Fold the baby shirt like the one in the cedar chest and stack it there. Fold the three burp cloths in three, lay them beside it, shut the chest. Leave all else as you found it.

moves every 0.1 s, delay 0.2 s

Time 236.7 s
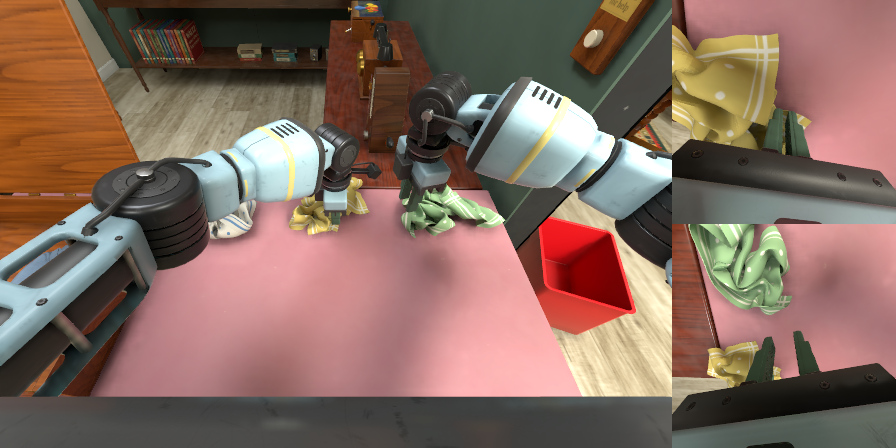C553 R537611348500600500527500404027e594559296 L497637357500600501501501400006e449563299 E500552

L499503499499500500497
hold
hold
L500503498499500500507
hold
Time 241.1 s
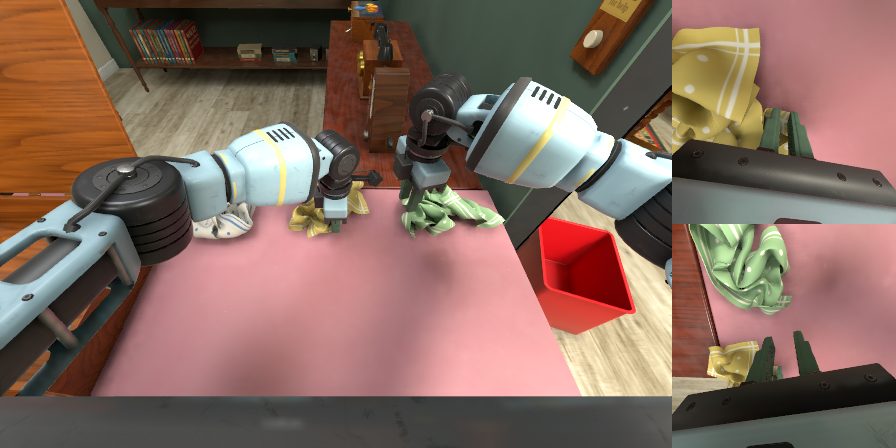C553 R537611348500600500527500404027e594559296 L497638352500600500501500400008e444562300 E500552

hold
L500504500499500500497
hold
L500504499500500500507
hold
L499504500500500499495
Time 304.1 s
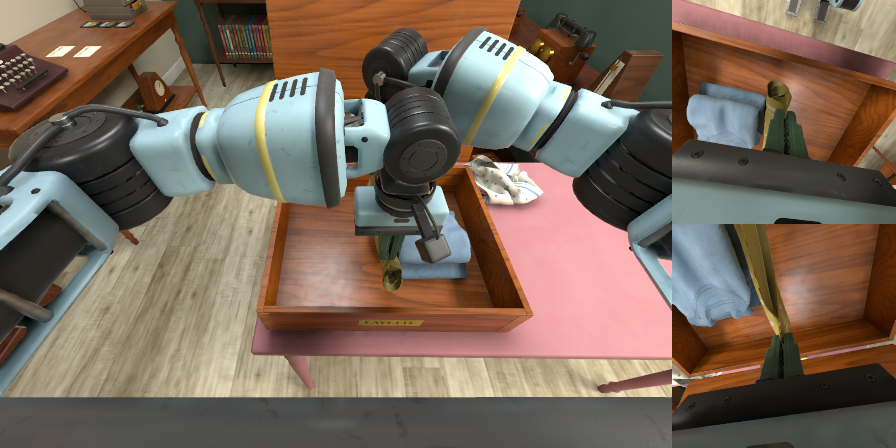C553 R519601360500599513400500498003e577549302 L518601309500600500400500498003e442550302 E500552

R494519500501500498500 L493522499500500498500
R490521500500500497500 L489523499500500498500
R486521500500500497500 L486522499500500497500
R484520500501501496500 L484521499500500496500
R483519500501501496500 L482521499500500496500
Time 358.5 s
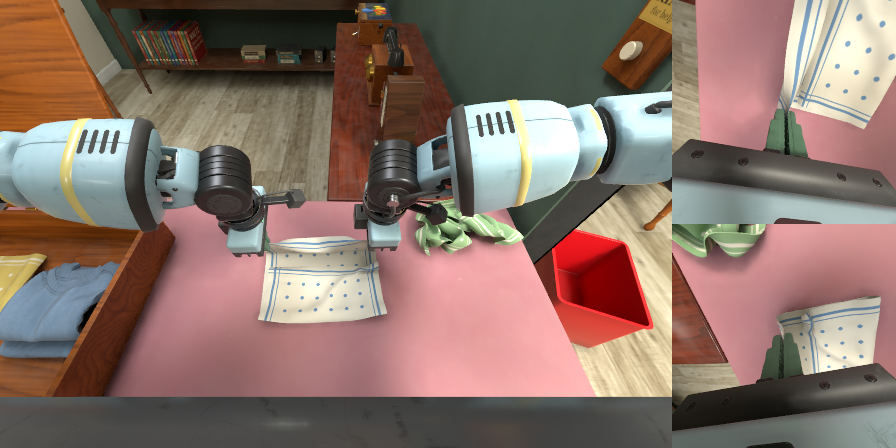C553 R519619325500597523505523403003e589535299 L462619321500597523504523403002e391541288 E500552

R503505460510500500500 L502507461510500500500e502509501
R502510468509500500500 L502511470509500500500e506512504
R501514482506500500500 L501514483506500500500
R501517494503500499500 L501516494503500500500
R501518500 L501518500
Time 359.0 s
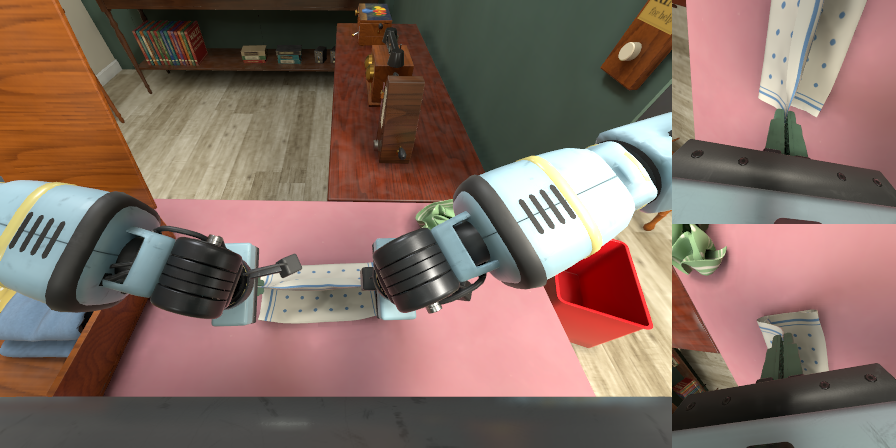C553 R520620306499592540504540408003e588536299 L463621302500592539504539408002e390545288 E500552

R501518501e497511502 L501519501501500500500
R501517500e497511501 L501518500
R500515500e498510501 L501515500
R500510500e499505501 L500509501
hold
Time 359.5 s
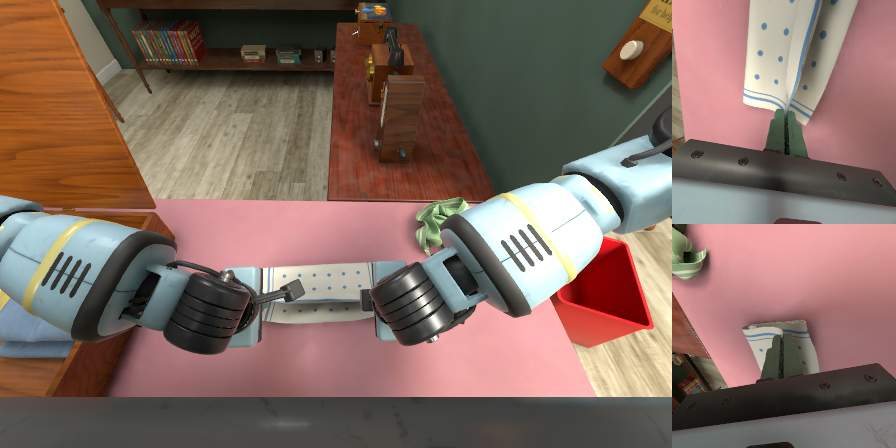C553 R520630304500591542505542409003e585544300 L463631301500591542504542410002e393553289 E500552

hold
hold
hold
R500499498494500500516 L500499498494500500516
R500497497488500500535 L500498496488500500535
R499496496486500500500 L501497496486500500500
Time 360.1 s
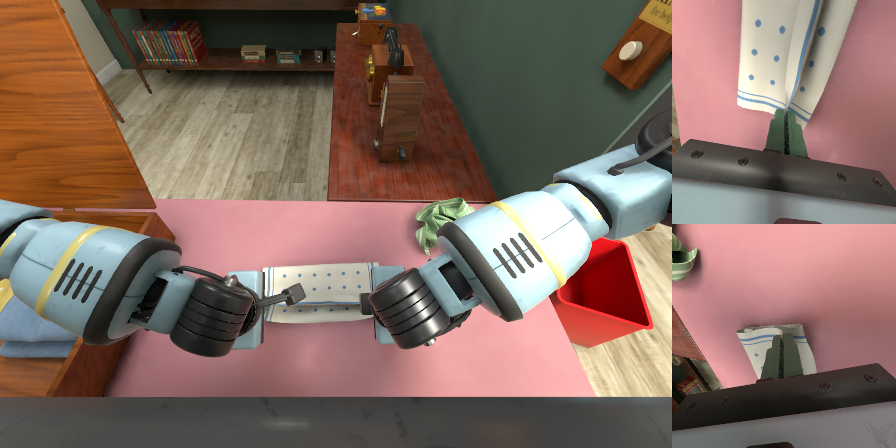C553 R520632304500591542505542409003e585544300 L463632301500591542504542409002e393554289 E500552

R499497496486500500526 L502497496485500500530
R499497496486500501500 L501497495485500500500
R500497496485500500500 L501497495486500500500e503489502
R499497495485500500500 L501497495486500500500e503492502
R499497496487500500500 L501497496486500500500
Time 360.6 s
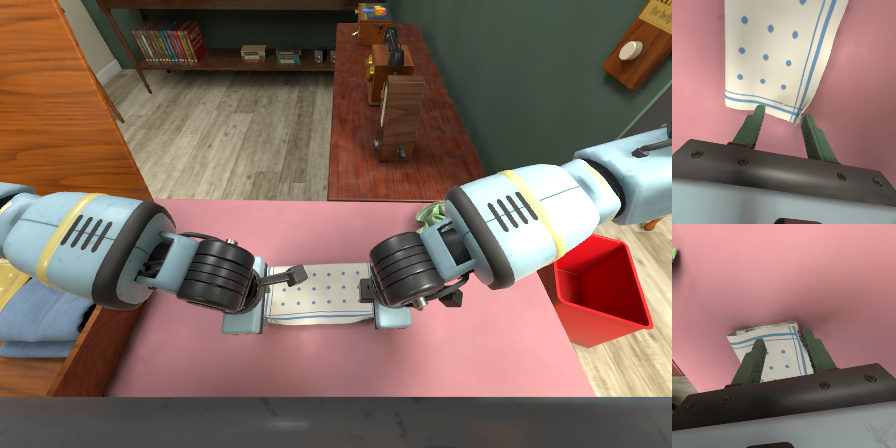C553 R520630302500599516505516401050e589541299 L464631298500599516505516401050e392548289 E500552

R499498498492500500500 L500498498491500500500
R500499499497500500500
hold
hold
R498505499501500500497 L502505499501500500500
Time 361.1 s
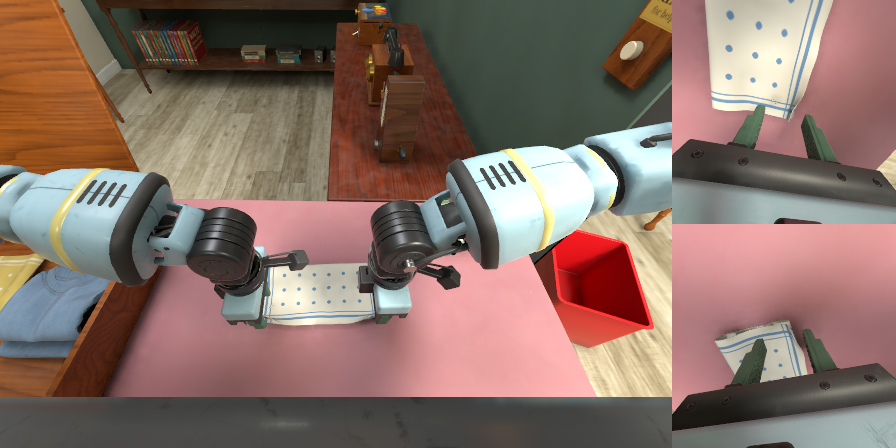C553 R520629300500600500505500400050e589541299 L464630297500600500505500400050e392547289 E500552

R496510498502500500497e494504502 L503510498502500500500
R495514498502500500500e492505503 L503513498503500500500
R496514499503500500500 L502513499503500500500
R498514499 L501513499
R499511499501500500497 L501511500501500500494
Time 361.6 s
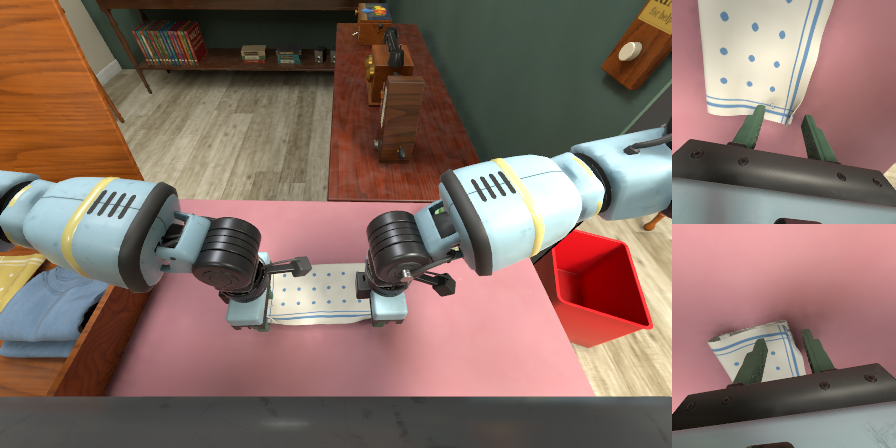C553 R518634300500600503505503400047e586544300 L465634296500600503504503400050e394551290 E500552

R500507501 L500507501
R500503502500500500495 L500503502500500500496
R500503503 L500503503
R500503502500500500496 L500503502499500500494
R500503503 L500503503
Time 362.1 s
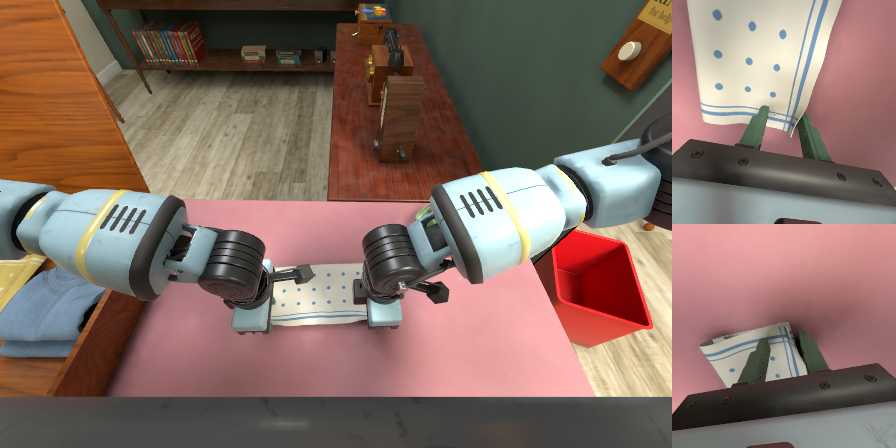C553 R518637300500600505505505400039e585546301 L465637297500600505505505400040e395552291 E500552

R501503503499500501495 L500503502499500500496
R500503504 L500503503
R501503503499500500495 L500503503499500500495
R501503504 L499503504
R501503503499500500496 L499503503500500500496
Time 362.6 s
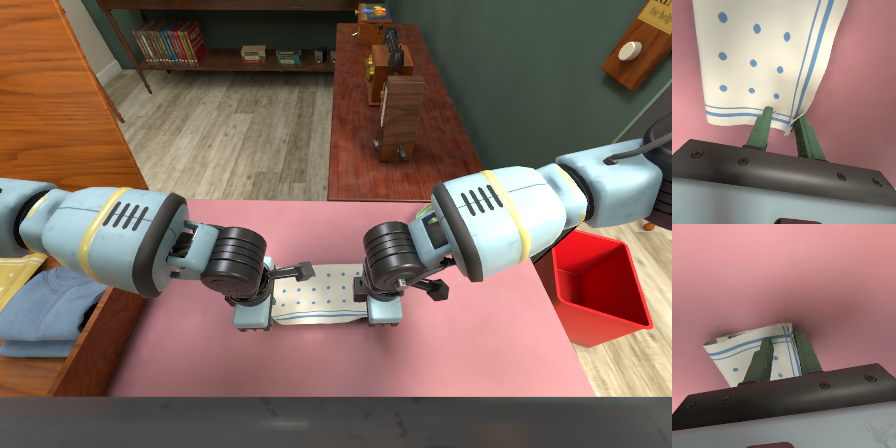C553 R518637301500600505505505400030e586546301 L465637298500600505505505400030e395552291 E500552

R501503503 L499503504
R501503503500500500495 L499503503499500500495
R501503504 L499503504
R501503504500500500492 L499503504500500500492
R501503504
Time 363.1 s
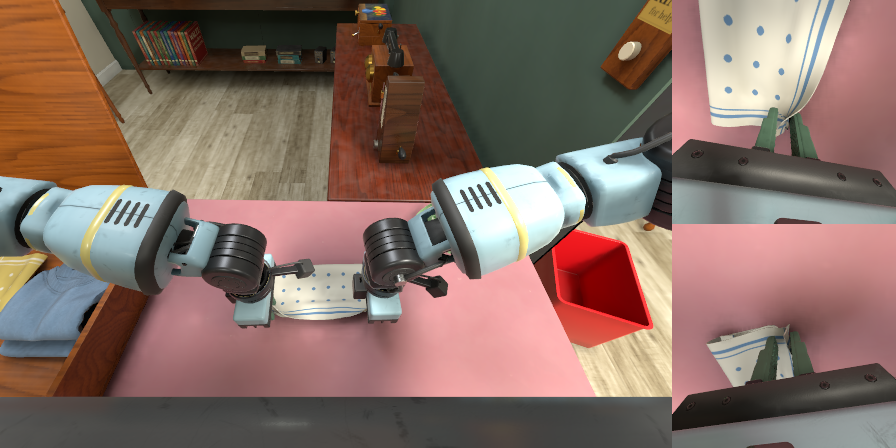C553 R518637303500600505505505400018e586546301 L465637299500600505504505400018e395552291 E500552

R501503502499501500497 L499503502500500500496
R501503502 L499503502
R501502502 L499503502499500500495
R501502503500500499500 L499502502
L499502502
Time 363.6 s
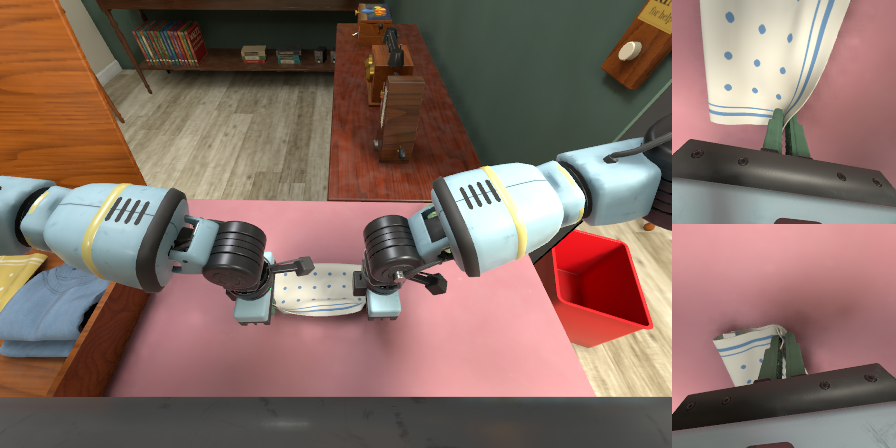C553 R518637304499600504504504400006e586546300 L465637300500600505504505400003e395552291 E500552

hold
hold
hold
R501492504499500500500 L499493505
R501482507498500500500 L499483508498500500500
R500475510498500500495 L500475509
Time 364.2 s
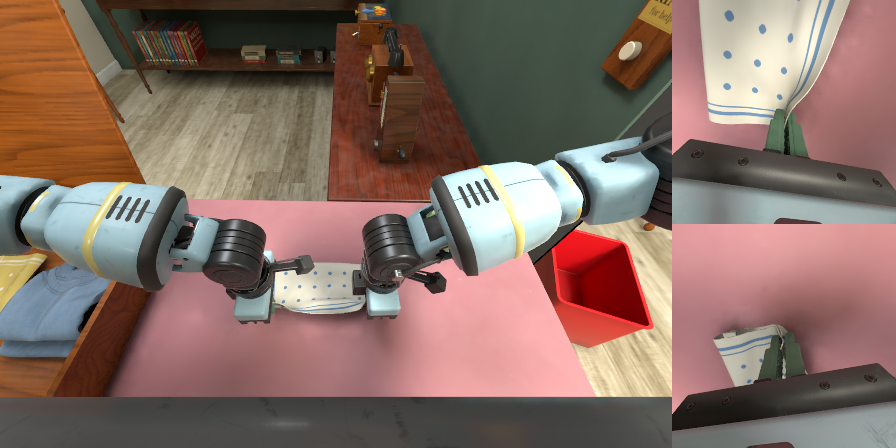C553 R518637304500600504504504400006e586545300 L465637301500600504504504400003e395551291 E500552

R500473509498500500500e503482498 L500473508498500500500e499481500
R500471509498499500500e502482498 L500472508498499500500
R500470510e504482497 L500471508498498500500
R500471510499498500500 L500470508
R500471510500497500500 L500470507499498500500
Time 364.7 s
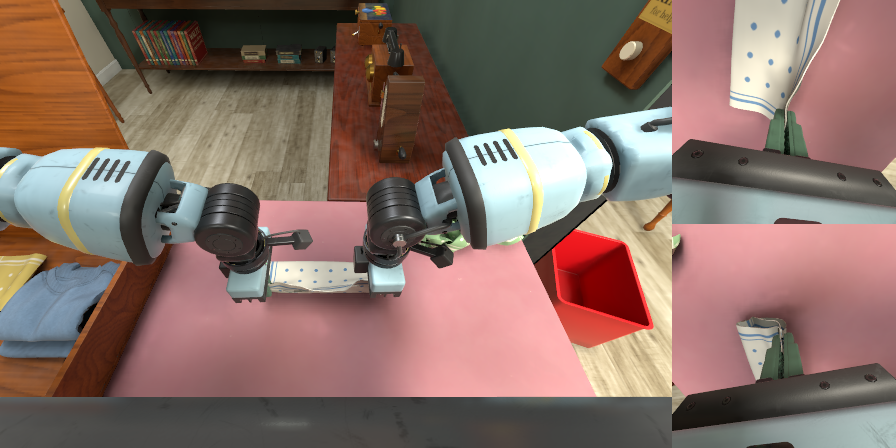C553 R518622309500600501505501400003e588536299 L465623305500600501505501400003e394542290 E500552

R501472509500497500500 L500471506500497501500
R501472510500497500500 L501472506500497500500
R501474509 L501474505500497500500
R500478508500498500500 L500478504
R500487505 L500486502
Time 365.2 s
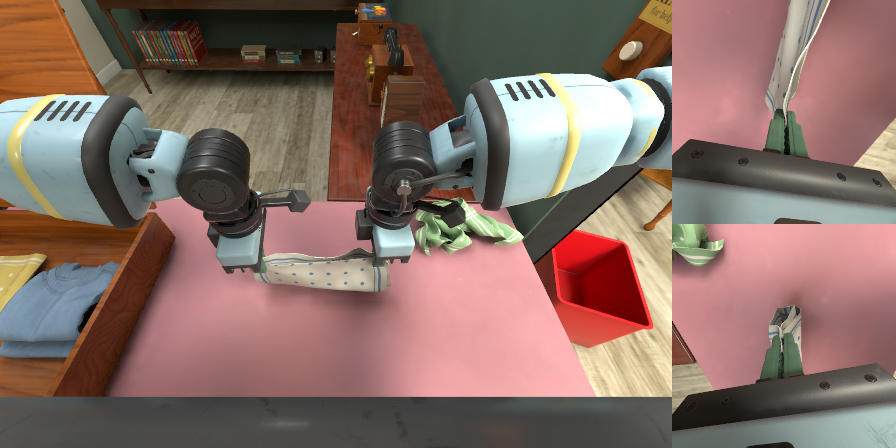C553 R518608314500600500509500400003e590530297 L465608309500600500509500400003e393536289 E500552

hold
hold
hold
hold
hold
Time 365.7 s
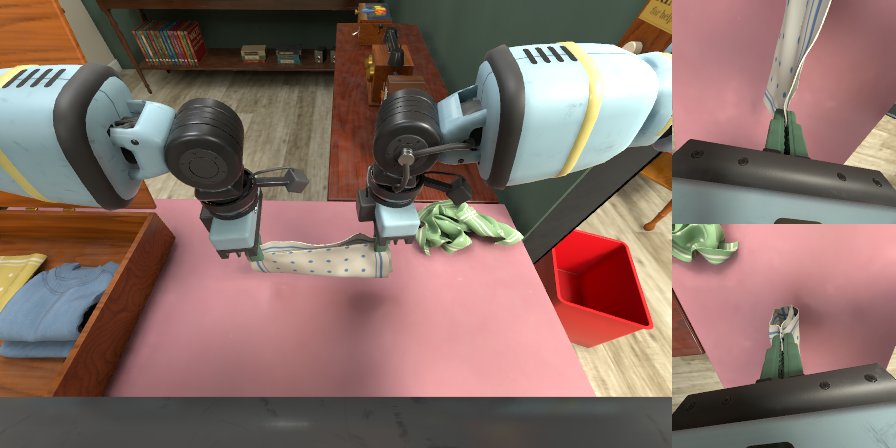C553 R518602316500600500511500401003e590527297 L465602310500600500511500401003e393533288 E500552

hold
hold
L500500500500499500500
hold
hold
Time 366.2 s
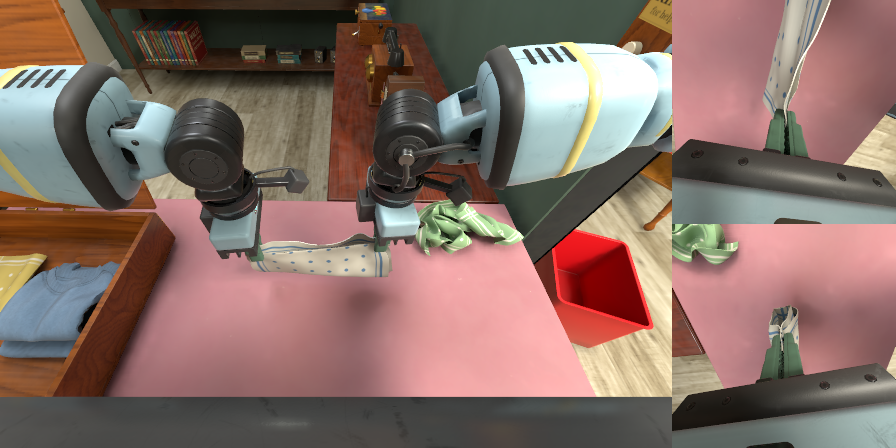C553 R518602316500600500511500401003e590528297 L465602310500600500511500401003e393533288 E500552

hold
hold
R500497500 L500497500
R500494501500499500500 L500495500
R499493504500495500500 L501493497500496500500e501492499
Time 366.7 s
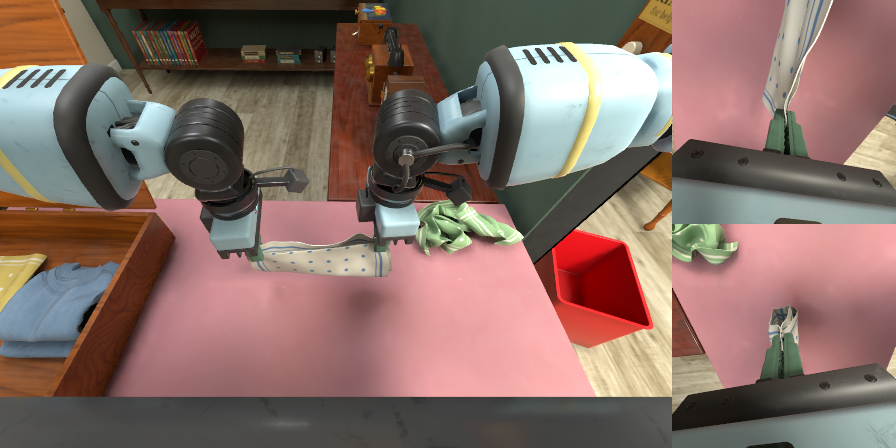C553 R518602316500600500511500401003e590528297 L465602310500600501512500401003e393533288 E500552

R499493507500492500500 L501493493499491500500
R498492511500488500500 L502492489499488500500
R497492513500485500500 L502492487500485500500
R495491514500483500500 L504491486500484500500
R494491514501483500500e491496503 L505491486499483500500
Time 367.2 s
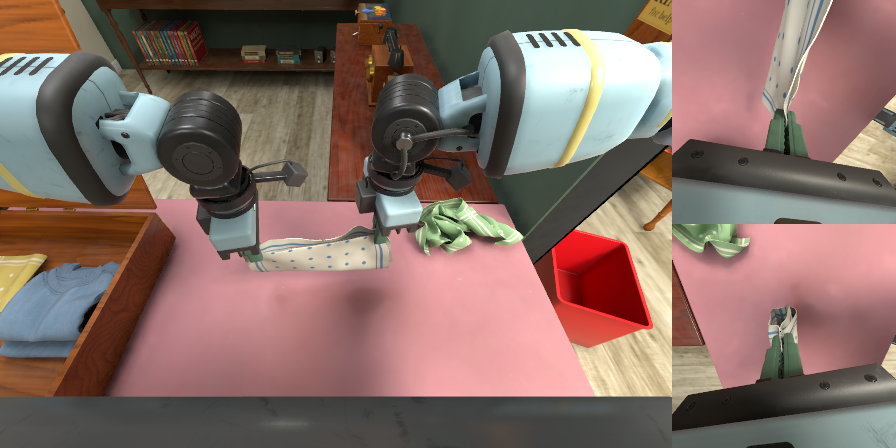C553 R517598320500600500525500403003e589527297 L466598306500600500525500403003e393530288 E500552

R493491515501482500500 L506491486499482500500
R493491515501482500500 L507491486500482500500
R491491514500482500500 L508491486500482500500e508489501
R491491514500482500500 L509491486499482500500e507488501
R489490513501481500500 L510491488499481500500
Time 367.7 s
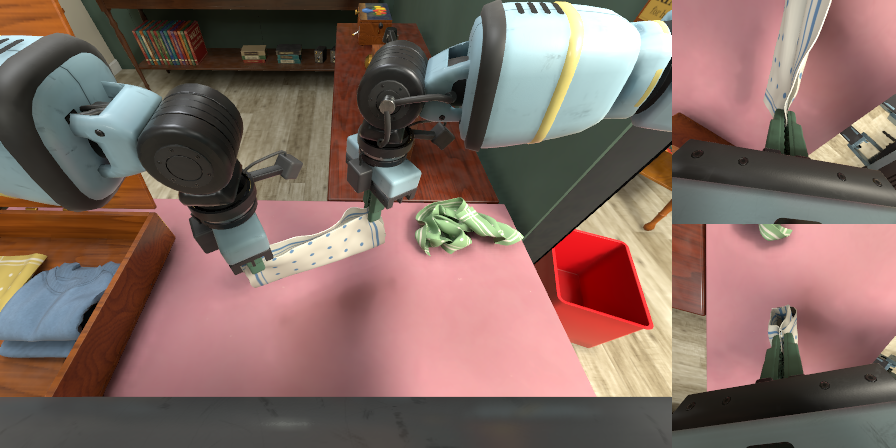C553 R514593327500600500555500416003e583526299 L469593299500600500555500416003e395525288 E500552

R488490512501481500500 L511491488500481500500
R488491512500481500500 L512490489500481500500
R488491511500481500500 L513490490500482500500
R487491509500482500500 L513491491499482500500
R486491509501482500500 L513491491499482499500
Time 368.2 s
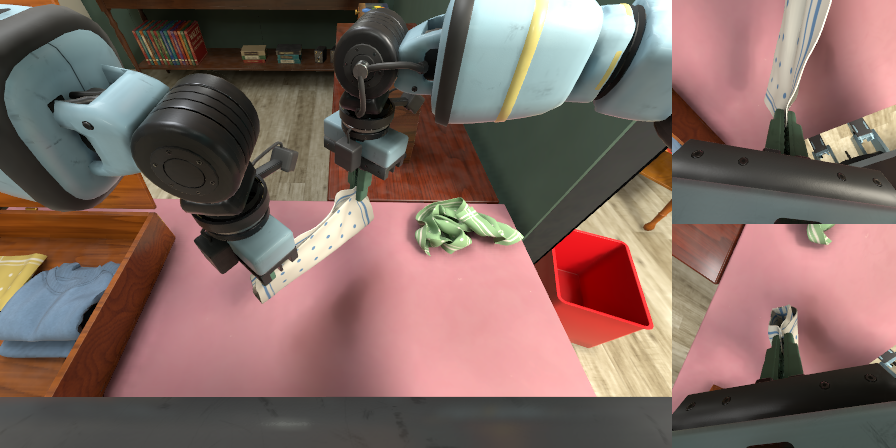C553 R508588333500600500578500438003e577526300 L475589293500600500578501438003e399521289 E500552

R486491508501482500500 L513491492500482499500
R486491507500483500500 L514491494500482500500e515486501
R486491506500484500500 L514491495500483500500
R486492505501484501500 L513492496500484500500
R487493503501484500500 L513493496499485500500
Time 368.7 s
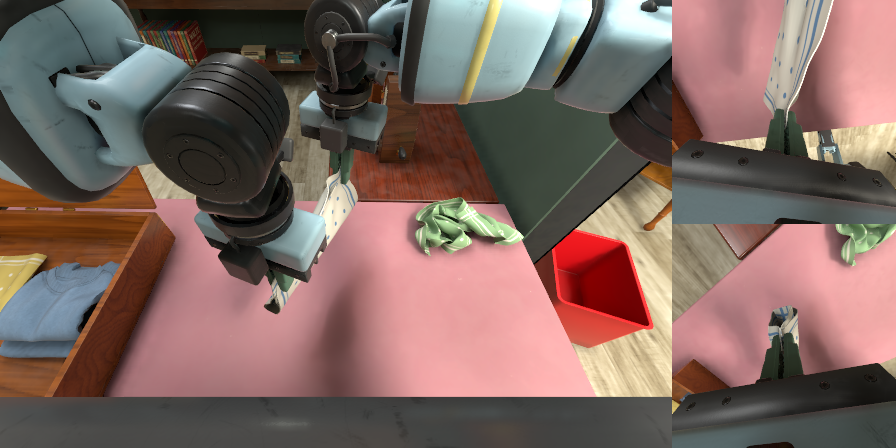C553 R500583338500600500595500470003e567526301 L483583289500600500595500470003e408514290 E500552

R488492503500485500500 L513492497499485500500
R488492502500487500500 L512493498500486500500
R489494502501488500500 L510494499500488500500
R494497501501493500500 L506496499
R498499501 L502499499500498500500
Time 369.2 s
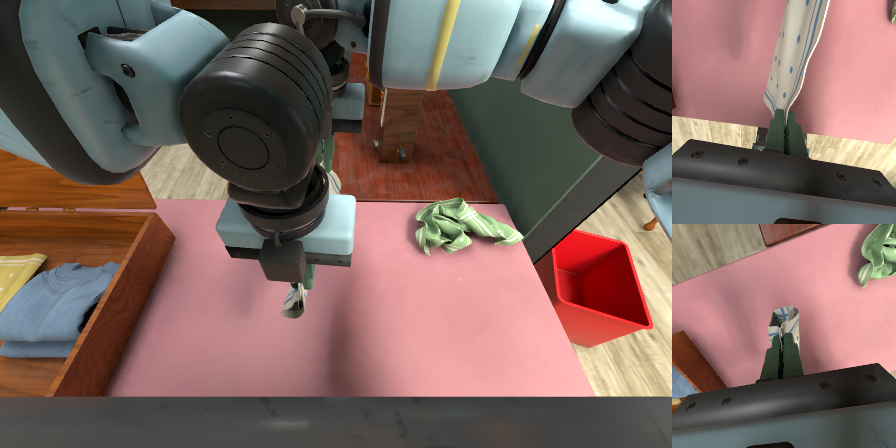C553 R494579339500600500600500494003e561526301 L489580287500600500600500495003e414510291 E500552

hold
hold
R500500500
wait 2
B500502500
B499505500
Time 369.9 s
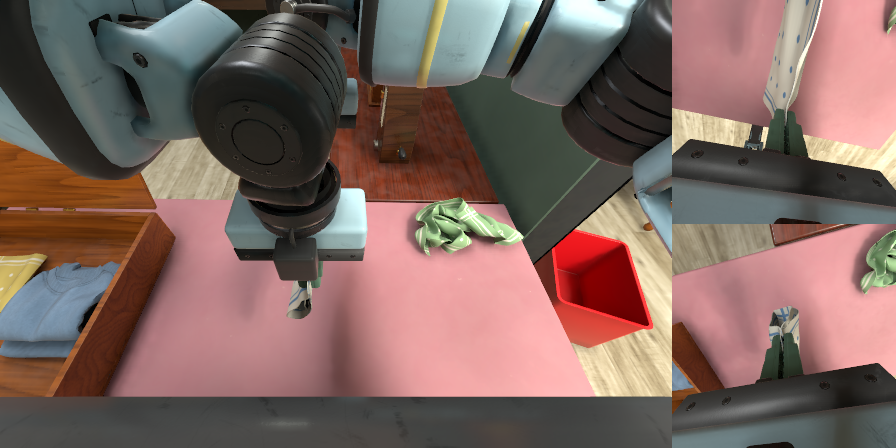C553 R492579340500600500600500500003e559526301 L490579287500600500600500501003e415509291 E500552

B499507500
B499509500
B499511500
L500500500 B499512499
B498514499
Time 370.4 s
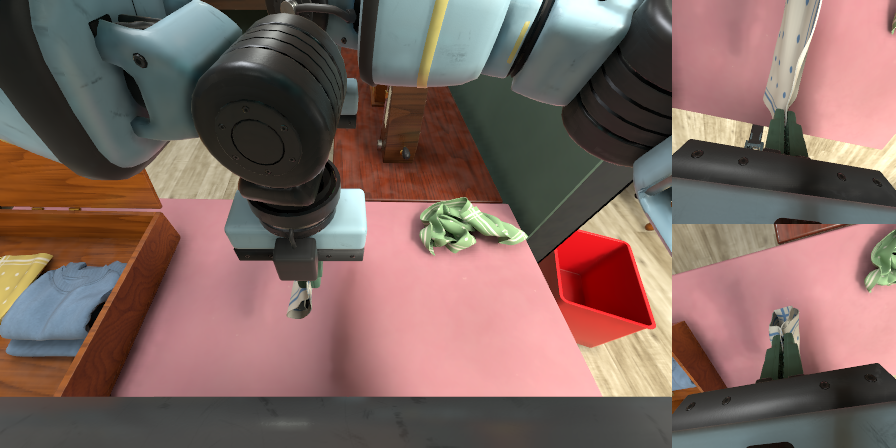C553 R492579340500600500600500500003e560526301 L490579287500600500600500501003e416509291 E500552

R500500500500499500500 B498516500
B498518500
B497520500
B497522500
B497523499
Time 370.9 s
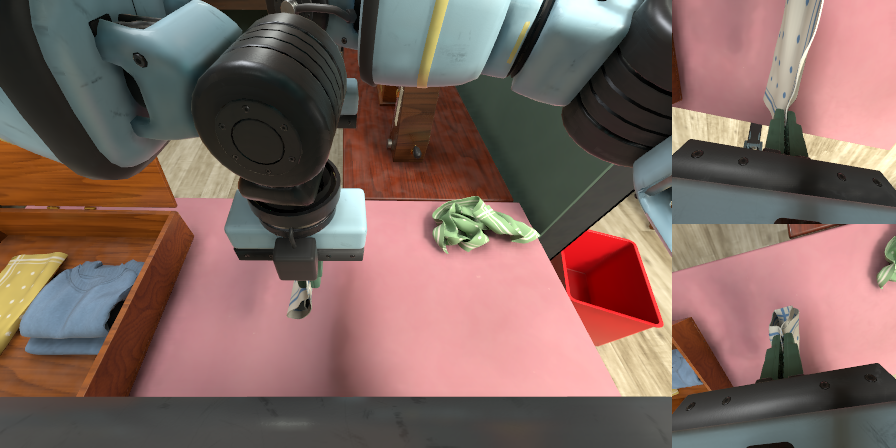C553 R492579340500600500600500501003e559526301 L490579287500600500600500501003e415509291 E500552

B497525499
B497527499
B497528500
B496529500
B496531500
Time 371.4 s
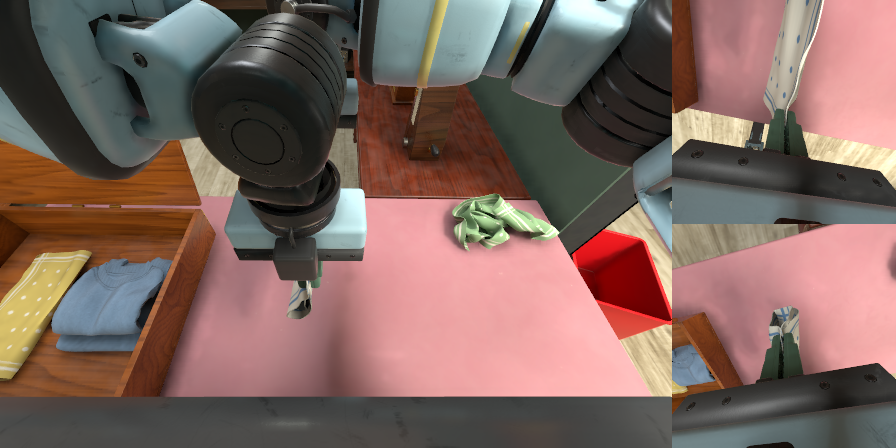C553 R492579340500600500600500501003e560526301 L490579287500600500600500501003e417509291 E500552

B496532499
B496533499
B496535499
B496536499
B495537499
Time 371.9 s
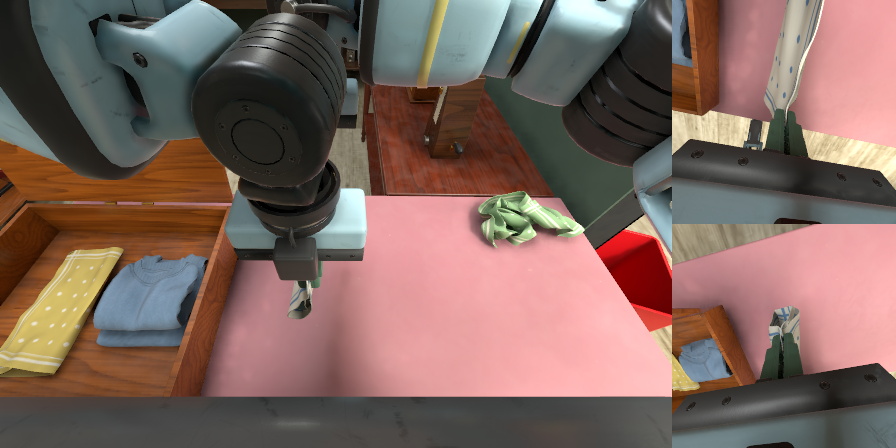C553 R492579340500600500600500501003e561526301 L490579287500600500600500501003e417509291 E500552

B495537500
B495538500
B495539499
B495540499
B495540499
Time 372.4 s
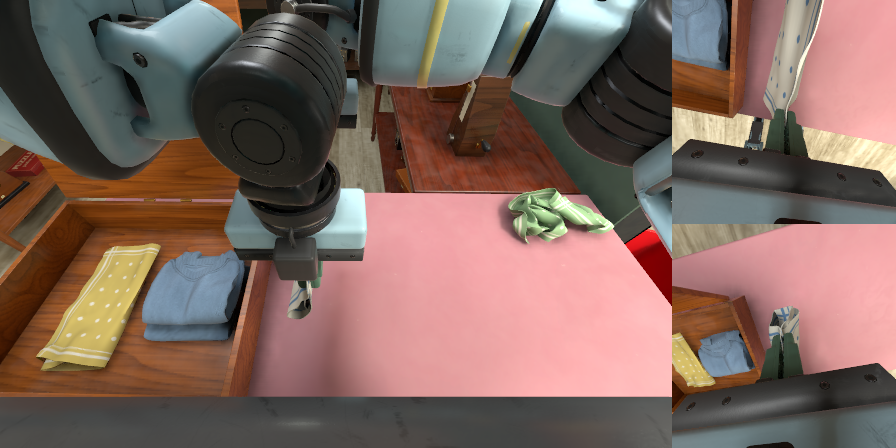C553 R492579340500600500600500501003e559526301 L490579287500600500600500501003e415509291 E500552

B495540499
B495540499
B495541499
B495541500
B495541500
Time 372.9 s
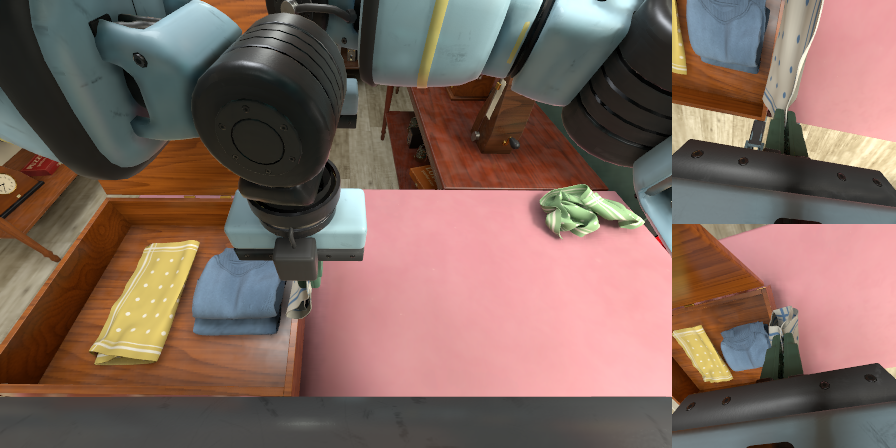C553 R492579340500600500600500501003e561526301 L490579287500600500600500501003e417509291 E500552

B495541499
B495541499
B495540499
B495540499
B495539499
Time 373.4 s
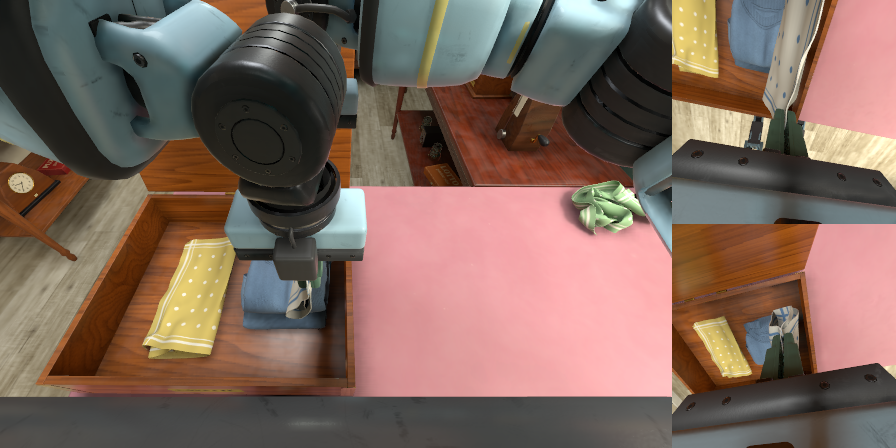C553 R492579340500600500600500501003e559526301 L490579287500600500600500501003e415509291 E500552

B495539499
B496538500
B496537500
R500500501 B495536499
B495535499
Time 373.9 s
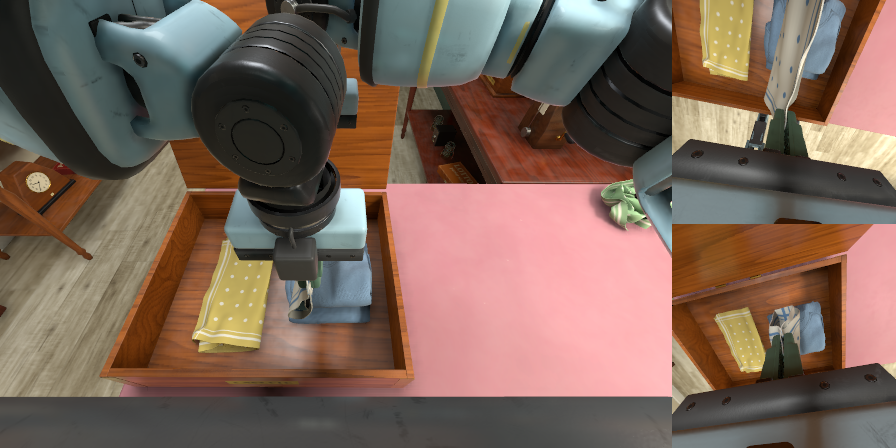C553 R492579340500600500600500501003e561526301 L490579287500600500600500501003e417509291 E500552

B496534499
B496533499
B496532499
B496531500
B497530500
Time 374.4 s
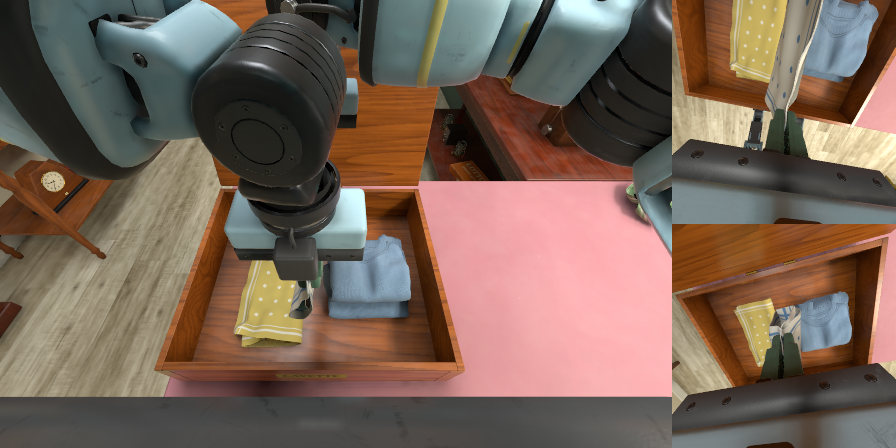C553 R492579340500600500600500501003e561526301 L490579287500600500600500501003e417509291 E500552

B497528500
B497526499
B497524499
B497523499
B497521500
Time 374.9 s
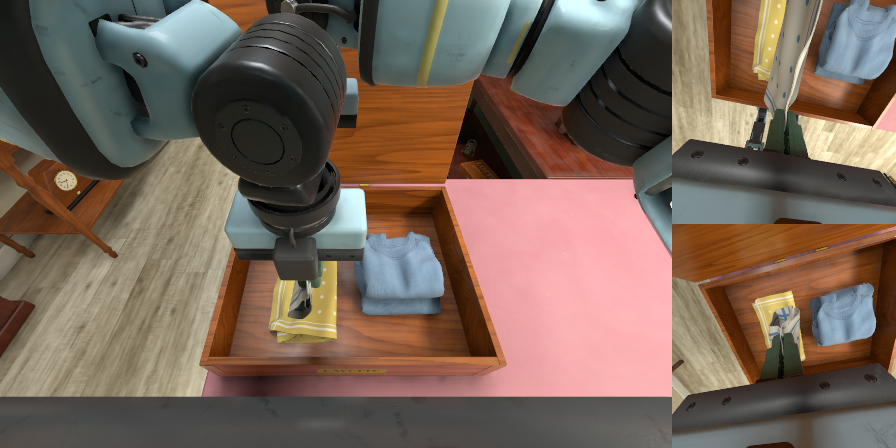C553 R492579340500600500600500501003e560526301 L490579287500600500600500501003e417509291 E500552

B497520500
B498518500
B498516500
B498514500
B498512500
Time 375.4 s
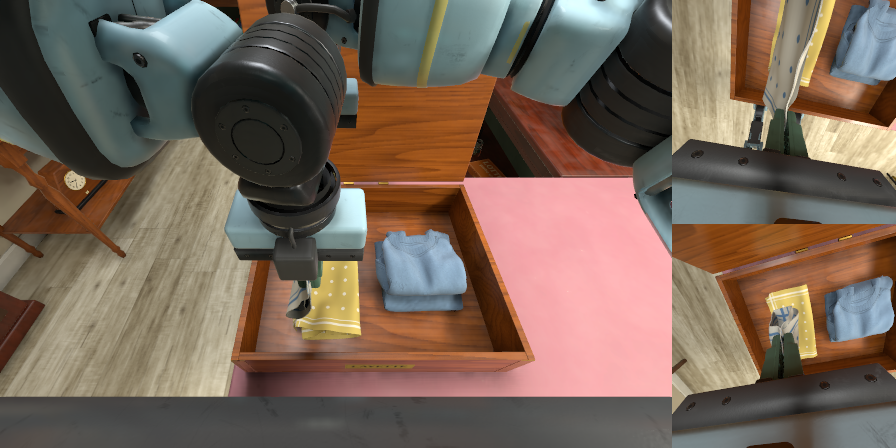C553 R492579340500600500600500501003e559526301 L490579287500600500600500501003e415509291 E500552

B499510499
B499508499
B499506500
B500504500
hold
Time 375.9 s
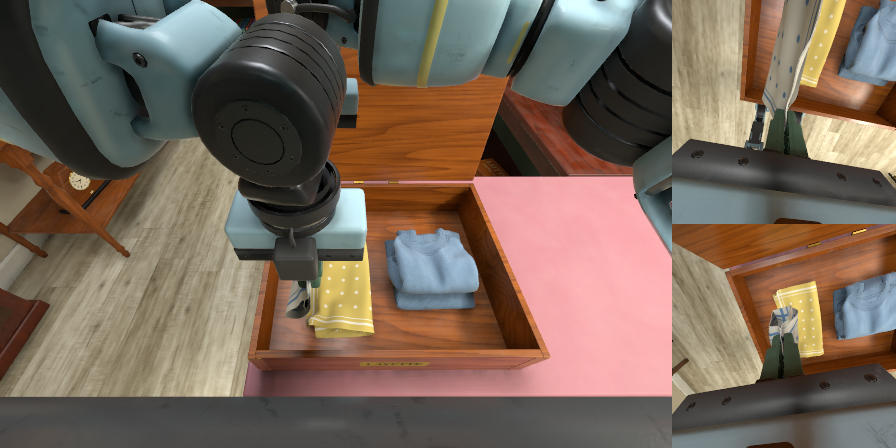C553 R492579340500600500600500501003e559526301 L490579287500600500600500501003e416509291 E500552

hold
hold
hold
hold
hold
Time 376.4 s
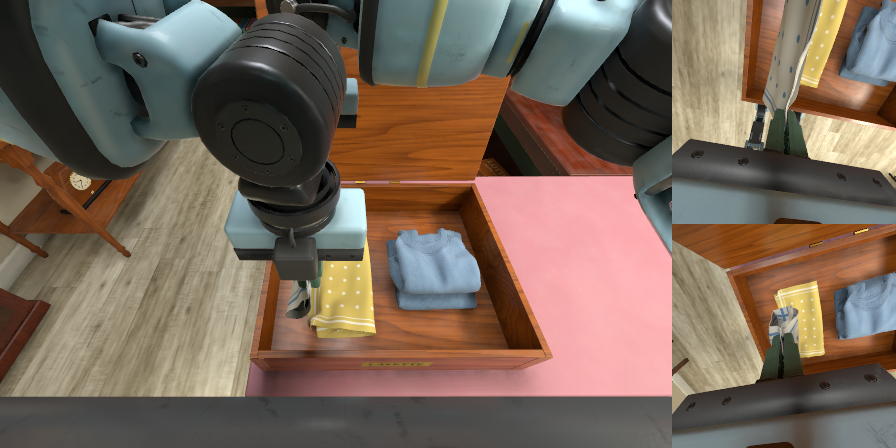C553 R492579340500600500600500501003e559526301 L490579287500600500600500501003e415509291 E500552

hold
R500500500 L500500500
hold
R498506501 L499506501
R495515503 L497515503
R493523505500499500500 L495523504500499500500
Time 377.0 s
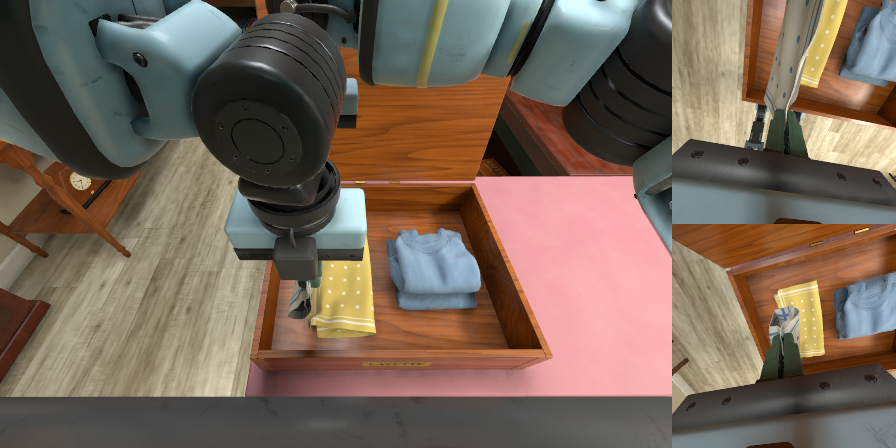C553 R492579340500600500600500501003e559526301 L490579287500600500600500501003e415509291 E500552

R492526506 L494526505
R491528506500499500500 L494527505500498499500
R491528505500499500500 L494527505
R492526505501499500500 L494526504500499500500e499513504
R493524505501499500500 L494524504500499500500e500511503
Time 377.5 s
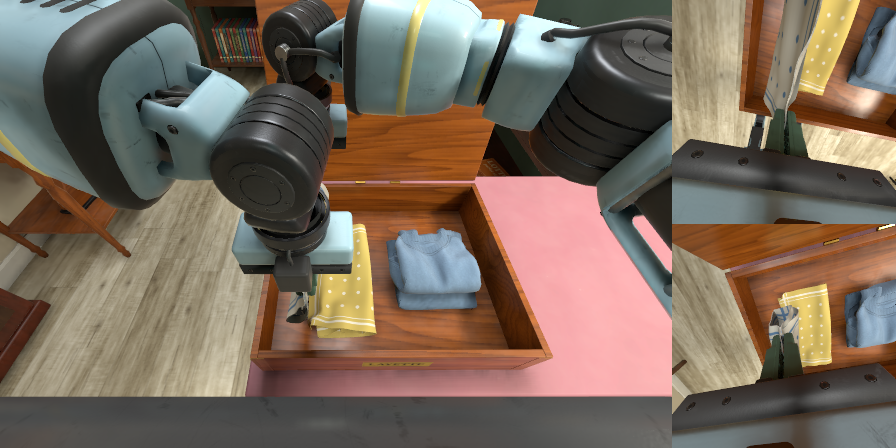C553 R488590342500600499600500502003e554533302 L488590289500600500600500502003e414516293 E500552

R495521504 L497522503e499509503
R498519502 L500520501e503510504
R502519501 L503519500
R505519501500499502500 L505518500500500501500
R508519501500499503500 L507519500499500503500
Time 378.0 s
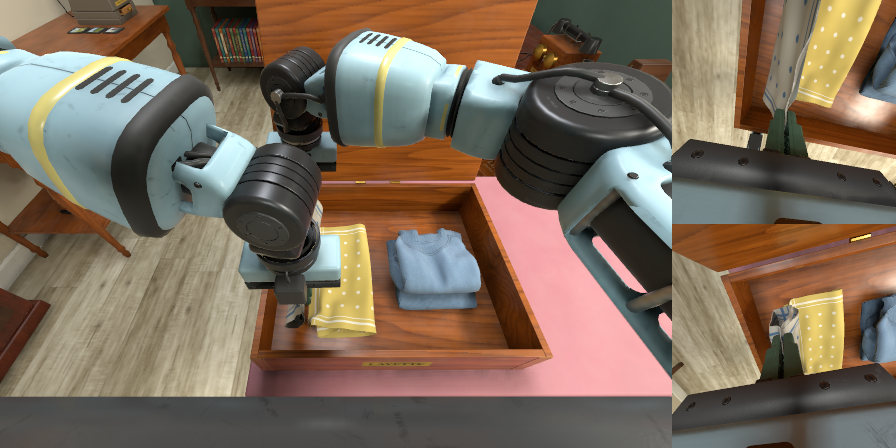C553 R486604344500600500600500503003e550541302 L486604291500600500600500503003e414524296 E500552

R511519501500500503500 L512519500499499503500
R514518500500500503500 L515519499500499503500
R515518501500500504500 L516518499500500504500
R516517501500500505500 L517517500500500505500
R517517501500500505500 L517517500500500505500
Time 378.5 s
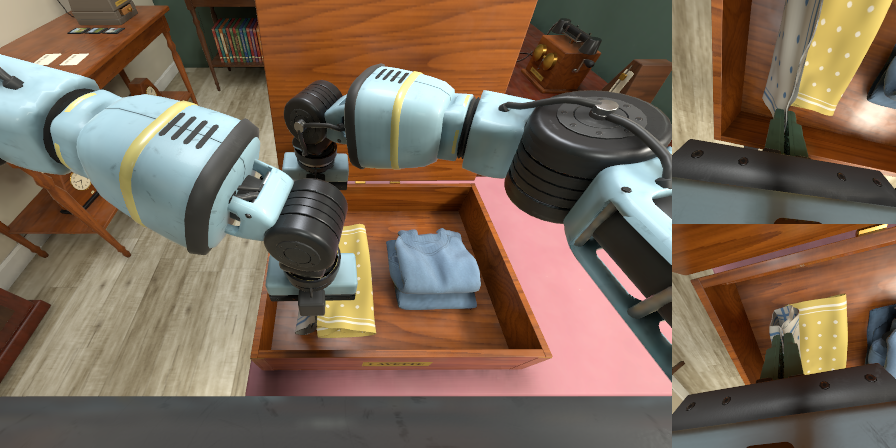C553 R490614344496600499600504504003e557546303 L490614291496600500600504504003e422529299 E500552

R518514501501500505500 L518515500500500505500
R518513501500500505500 L518513499500500505500
R518511501500500506500 L518512499500500505500e531508500
R517510502500500507500 L518510500499500506500e534506498
R517508502500500507500 L518508500499500507500e532507497
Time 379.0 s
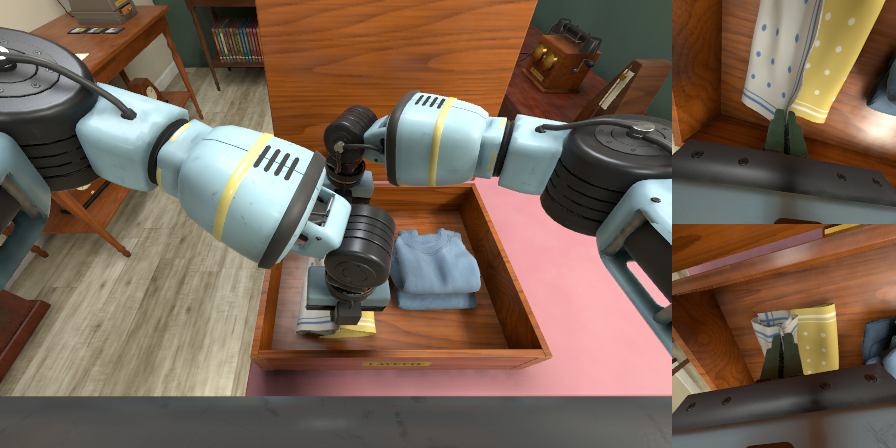C553 R500623344486599499599514504003e572552303 L500623292486599500599514504003e441535301 E500552

R516506502500500506500 L518507499500500506500
R512505501500500504500 L513505499500500504500
R505501501501500502500
R500499501
hold
